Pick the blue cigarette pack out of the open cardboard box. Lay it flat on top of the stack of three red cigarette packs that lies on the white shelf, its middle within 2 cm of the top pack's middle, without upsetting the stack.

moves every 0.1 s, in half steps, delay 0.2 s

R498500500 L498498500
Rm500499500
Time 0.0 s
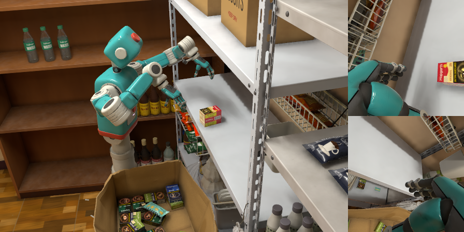C531 R492675561500600500595500467063t510492581i514569582m503570583r492570580l481569568e439662532 L523680633500600500405500532064t510508581i514431582m503430583r492430580l481431568e487672681

Ri499500500m500487499r500493501l500499501 L496500499
R496498501i497500500m500471490r500472496l501484505 L496500501
Rm501464475r501461481l504464497
Ri497500500m502474472r502468465l505460478
Rm501489480r502485469l503476470
Rl501493478
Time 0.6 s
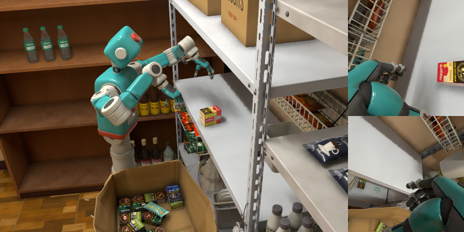C531 R492675561500600500595500467048t510492581i511569582m504531560r493529561l485532564e439662532 L523680633500600500405500532064t510508581i514431582m503430583r492430580l481431568e487672681

Rm500499496r500500495l500501490
Rm500500497
R498500502l500501498
R497502505506500501500
R495506513516498503500l500500499
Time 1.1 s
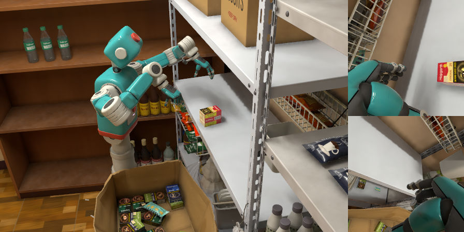C531 R492675561500600500595500467047t510492581i510569582m504529550r493527544l486526541e439662532 L523680633500600500405500532064t510508581i514431582m503430583r492430580l481431568e487672681

R493510523525498505500
R489512534537498510500e498506498
R487512546548498514500e496504497
R483508554558500516500e497510495
R480502559569504520500e495516493
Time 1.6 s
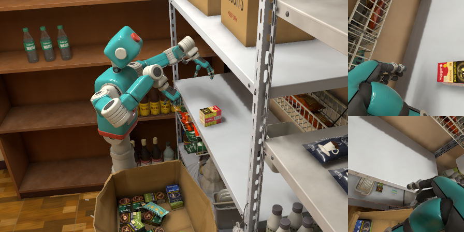C531 R490678567494597522595512470047t510492581i510569582m504529549r493527544l486526539e439663532 L523680633500600500405500532064t510508581i514431582m503430583r492430580l481431568e487672681

R477490565580508527500e493516493
R477476565589514534500e497516495
R478458559595518544500e497516495
R484440550602524551500e491518492
R495426534608528561500e489520492
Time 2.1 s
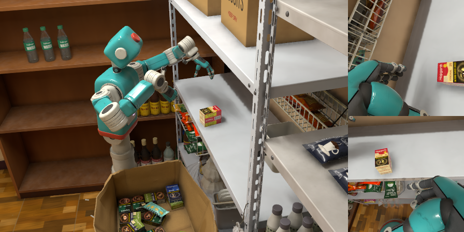C531 R485674585479555581585552486047t510492581i510569582m504529549r493527544l486526539e437666530 L523680633500600500405500532064t510508581i514431582m503430583r492430580l481431568e487672681

R509416514614532570500e493518494
R525412487616536581500e491520494
R541418459619536589500e487520493
R556434434621536596500e485520493
R567460412621534600500e487518495
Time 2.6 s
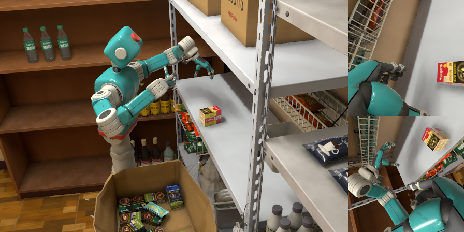C531 R490649587514443581536579549047t510492581i510569582m504529549r493527544l486526539e433672527 L523680633500600500405500532064t510508581i514431582m503430583r492430580l481431568e487672681

R572494396622532604500e489520496
R569528390621530608500e487518495
R559560392619528608500e487516495
R544586403617526605500
R527606420614524603500
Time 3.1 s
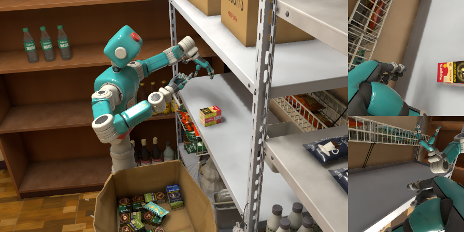C531 R511651558589455492512507599047t510492581i510569582m504529549r493527544l486526539e428676526 L523680633500600500405500532064t510508581i514431582m503430583r492430580l481431568e487671681

R506616440608522600500e484508497
R486618460603522596500e486510497
R468620475595522593500e488514500
R451628480583524594500
R436628485573524594500
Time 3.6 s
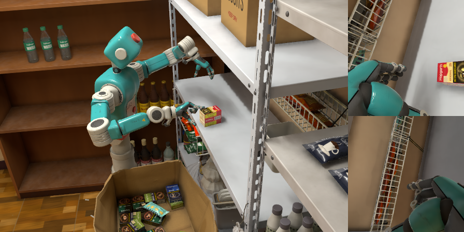C531 R511684542577560480557449564047t510492581i510569582m504529549r493527544l486526539e423679525 L523680633500600500405500532064t510508581i514431582m503430583r492430580l481431568e487672681

R425610497564522586500
R423584507556518577500
R428562512548514565500
R440544514538510553500
R453528513530506541500
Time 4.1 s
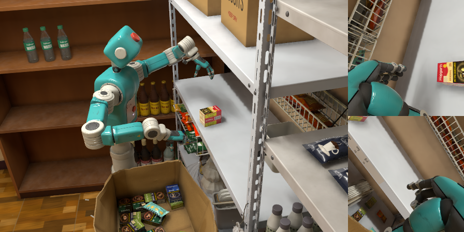C531 R493710542518597516593478529047t510492581i510569582m504529549r493527544l486526539e418681525 L523680633500600500405500532064t510508581i514431582m503430583r492430580l481431568e487672681

R465516509521504529500
R478508506513504517500
R489502504
hold
hold
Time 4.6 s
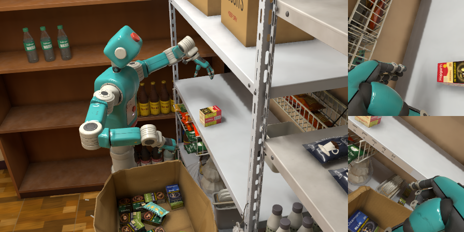C531 R483716545491593537598500522047t510492581i510569582m504529549r493527544l486526539e416681525 L523680633500600500405500532064t510508581i514431582m503430583r492430580l481431568e487672681

hold
hold
hold
R497498504
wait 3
R498518502 L490498518
R498540502 L482500539
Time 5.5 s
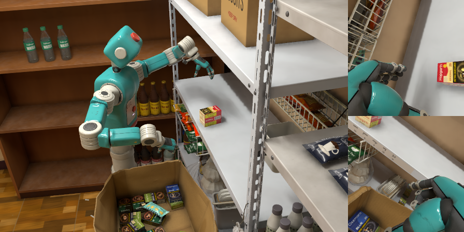C531 R483716545492593537598500522047t510492581i510569582m504529549r493527544l486526539e416681525 L523680633500600500405500532064t510508581i514431582m503430583r492430580l481431568e487672681

R497562504 L476500556
R497580504 L472500566
R500592502 L471500572
R500598502 L471498572
R500600502 L472498570
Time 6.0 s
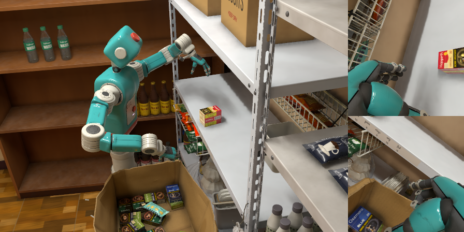C531 R483728545492593537598500522047t510492581i510569582m504529549r493527544l486526539e417685525 L519680644500600500405500532064t510508581i514431582m503430583r492430580l481431568e480673690

R498598502 L472500570
R498592502 L472500570
R498584502 L472500568
R498564500 L477500554
R498544500e520526514 L482498539
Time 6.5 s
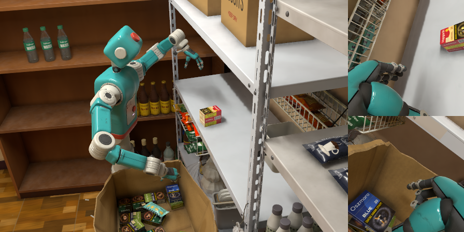C531 R483755546491593537598500522047t510492581i510569582m504529549r493527544l486526539e423696528 L512680662500600500405500532064t510508581i514431582m503430583r492430580l481431568e464674701

R500522500 L490498520
hold
R498498500
hold
hold
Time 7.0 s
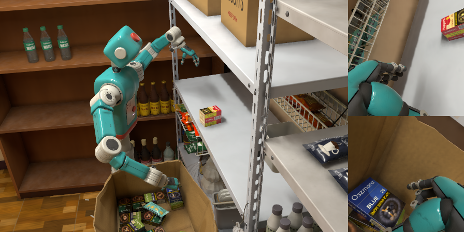C531 R483765546491593537598500522047t510492581i510569582m504529549r493527544l486526539e427702531 L509680671500600500405500532064t510508581i514431582m503430583r492430580l481431568e457674704

L496500501
R498498500
hold
R498498498 L498498500
hold
hold
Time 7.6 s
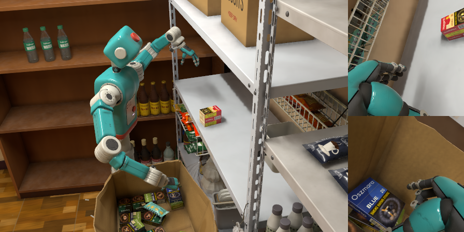C531 R483765545492593537598500522047t510492581i510569582m504529549r493527544l486526539e427702531 L508680672500600500405500532064t510508581i514431582m503430583r492430580l481431568e456674704

hold
R501518504501498494500
R502538509502498490500
R500544508502500492500
R499538504
R498524502500500498500
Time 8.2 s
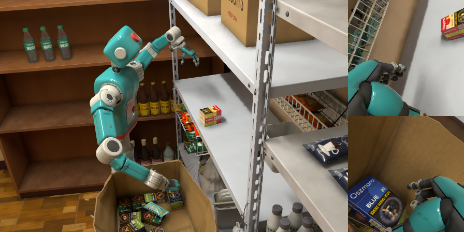C531 R484770546495593537597496523047t510492581i510569582m504529549r493527544l486526539e428708535 L509680671500600500405500532064t510508581i514431582m503430583r492430580l481431568e457674704

hold
hold
hold
R500500500
R502504500
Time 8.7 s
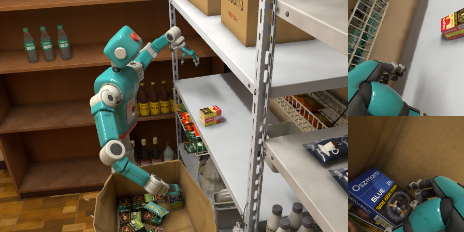C531 R484774547496593538597495523047t510492581i510569582m504529549r493527544l486526539e429711537 L509680671500600500405500532064t510508581i514431582m503430583r492430580l481431568e457674704

R502508500
R500510500
R500510502
R498508500
R498506500t500508501i500495501
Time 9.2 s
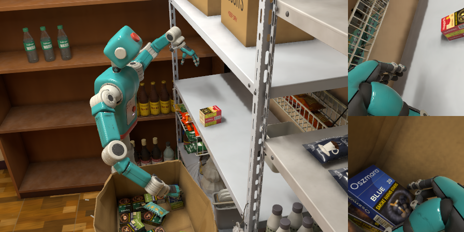C531 R485777547496593538597495523046t510492581i510569582m504529549r493527544l486526539e431712539 L509680671500600500405500532064t510508581i514431582m503430583r492430580l481431568e457674704

R498504500
Ri500494500
Rt500505500i500495500
R496500501i500495500
Ri500496501
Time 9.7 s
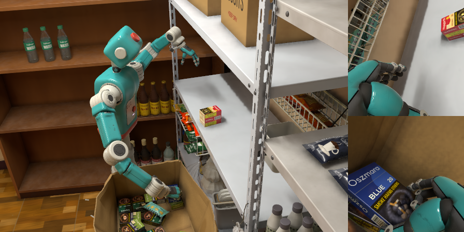C531 R485778546496593538597495523036t510500582i510563582m504529549r493527544l486526539e431713540 L509680672500600500405500532064t510508581i514431582m503430583r492430580l481431568e457674704

Rt500509501i500490501m500500498r500500498l500500499
R498498500t500515501i501484501l501500498
Ri501485500m500500498r500500498
R498488498t500516500i501485500m500500498r500500498l501500498
R497468493m500500498r500500498
R495440487m500500498r500500498l500500498
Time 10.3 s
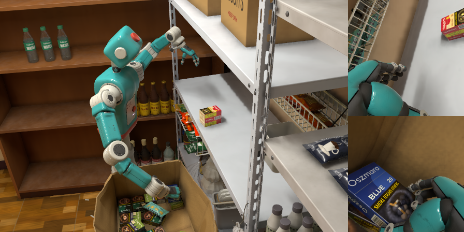C531 R485778546496593538597495523033t510501583i510560583m504529547r494526542l486526538e431713539 L509680672500600500405500532064t510508581i514431582m503430583r492430580l481431568e457674704

R493414484
R494400489t502515499m500500498r500500498
R495392495e473428462
R496390497e475430471
R496390499t500515500m500500498r500501499l500501499
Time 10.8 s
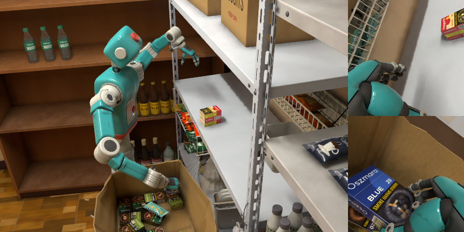C531 R484761544496593537597495522033t510501583i510560583m504529544r494526539l486526536e424702530 L509680671500600500405500532064t510508581i514431582m503430583r492430580l481431568e456674704

R499390504
R503390507
R507392514
R513394525500496500500
R525402540500492500500
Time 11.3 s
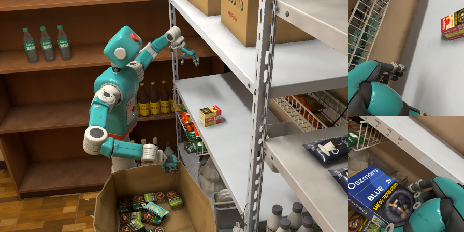C531 R484732544496593537597495522033t510501582i510560583m504529542r494527538l486527534e418687525 L509680671500600500405500532064t510508581i514431582m503430583r492430580l481431568e457674704

R534414554502490500500
R544428566502490500500
R550444577500490498500e577488514
R554460584500492498500e583486521 Le504502499
R555474589500492500500
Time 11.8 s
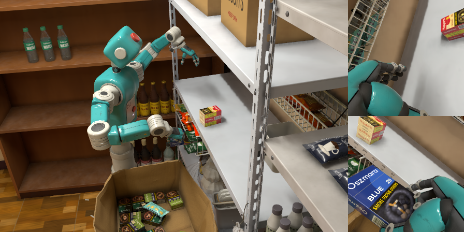C531 R492708555494593537596495529033t510501582i510560583m504529542r494527538l486527534e426682525 L509680671500600500405500532064t510508581i514431582m503430583r492430580l481431568e457674704

R557484589500492500500
R559492590500492500500
R559498592502494500500
R557498591502494498500
R557498589500492498500
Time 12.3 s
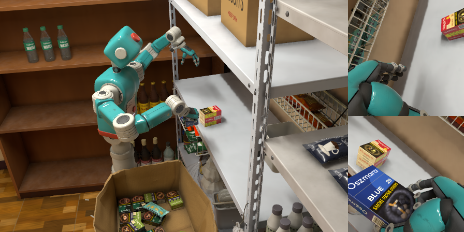C531 R508701578491593536593495536033t510501582i510560583m504529542r494527538l486527534e448680534 L509680672500600500405500532064t510508581i514431582m503430583r492430580l481431568e457675704

R557498589500492498500e566490587
R556498587500494500500t502516500m500501500r500501499l500501499
R554498584
R544500572500498498500
R532500551
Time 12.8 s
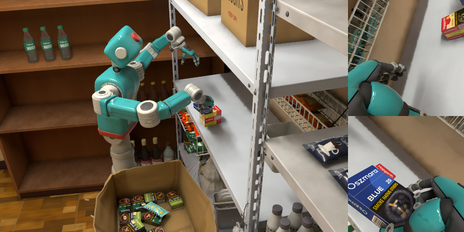C531 R525701602489593536591495542033t510501582i510560583m504529542r494527538l486527534e466678555 L509680672500600500405500532064t510508581i514431582m503430583r492430580l481431568e456674704

R517498528
R502498511
hold
Rt500515499
hold
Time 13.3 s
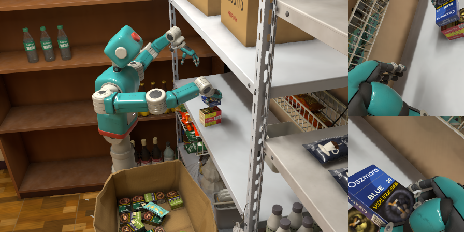C531 R533701615489593536590494543034t511501583i510560583m504530542r494528537l486528534e472677573 L509680672500600500405500532064t510508581i514431582m503430583r492430580l481431568e457674704

hold
R492516498508500502500e500508498
R491536496513500505500
R491540496511500504500
R493536496508500502500
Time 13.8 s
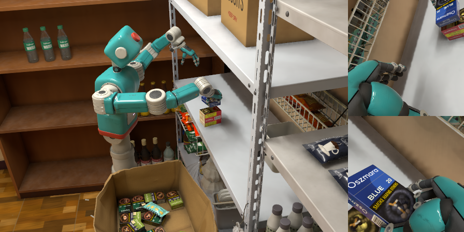C531 R533703615488592538590494543034t510501582i510560583m504530542r494528537l486528534e472677573 L509680672500600500405500532064t510508581i514431582m503430583r492430580l481431568e457675704

R492528498
R492518498502500500500e501502504
R494508499e500498508
hold
hold
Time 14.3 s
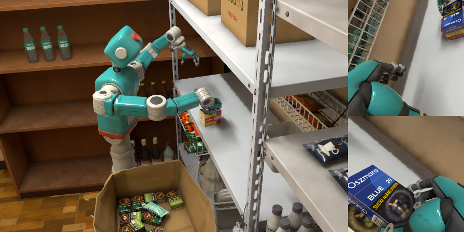C531 R532712615486589544590493542034t510501582i510560583m504530542r494528537l486528534e472682571 L509680672500600500405500532064t510508581i514431582m503430583r492430580l481431568e457675704

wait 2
R492500498t499516500
R490500498
R489500496
hold
R494500499
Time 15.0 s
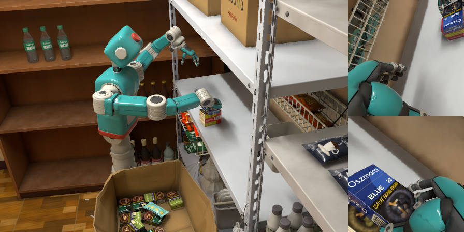C531 R532712615486589544590494542034t511501582i510561583m504530542r494528537l486528534e471682571 L509680672500600500405500532064t510508581i514431582m503430583r492430580l481431568e457675704

hold
R494500499
Rt498513500i501487500
Rt499505500i500495500
Rt500499500i500501500
Rt500497500i500503500
Rt500497500
hold
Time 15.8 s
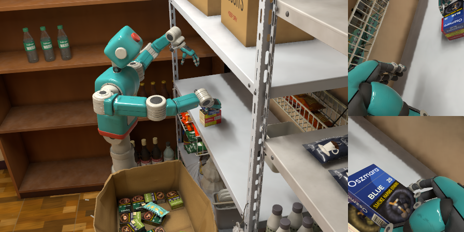C531 R532712615486589544590494542036t511500582i510563583m504530542r494528537l486528534e471682570 L509680672500600500405500532064t510508581i514431582m503430583r492430580l481431568e457675704

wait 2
Rt500499500i500502500
R494488499t500497500i500503500m500499503r500500502l500499502
R494474499t499497499i500503499m500500504r500499502
R490454498m500500504r500500503l500499503
R487438495t500499500m500500504r500500503l501498503
